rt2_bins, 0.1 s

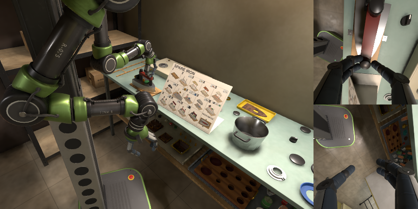R 160 -217 152, 31 1 -95, 95 4 31, 49, tips 0 -34 146, 12 32 147, -12 32 147. L 388 453 146, 0 0 -100, 88 48 0, 21, tips 0 21 145, 12 -15 147, -12 -18 147. Base. Camera 13 -731 775, 28 76 -59, 95 -31 4

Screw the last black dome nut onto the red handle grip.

0 128 128 128 128 128 128 155 128 128 128 128 128 128 128 128 128 128 128 128 128 128 92 253 128 126 127 128 129 128 128 129 127 128 128 128
